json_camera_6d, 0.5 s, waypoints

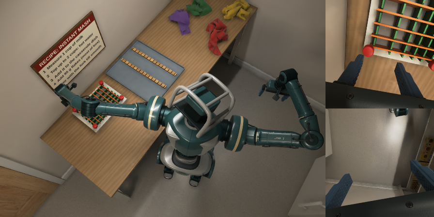R 585 -65 1341, 3 40 91, -96 -24 14, 110. L -566 -17 1596, 2 41 91, 79 55 -27, 60. Base. Camera 2379, -3 -40 -91
{"right": {"position": [0.585, -0.065, 1.341], "rotation": [-0.273, 0.884, -0.380, -0.961, -0.237, 0.139], "gripper": 0.110}, "left": {"position": [-0.566, -0.017, 1.596], "rotation": [0.611, -0.726, 0.314, 0.791, 0.550, -0.267], "gripper": 0.060}, "base": [0.000, 0.000, 0.000]}

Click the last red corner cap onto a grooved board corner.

{"right": {"position": [0.585, -0.066, 1.341], "rotation": [-0.273, 0.884, -0.380, -0.962, -0.238, 0.138], "gripper": 0.110}, "left": {"position": [-0.520, -0.015, 1.566], "rotation": [0.611, -0.728, 0.312, 0.791, 0.548, -0.271], "gripper": 0.060}, "base": [0.000, 0.000, 0.000]}
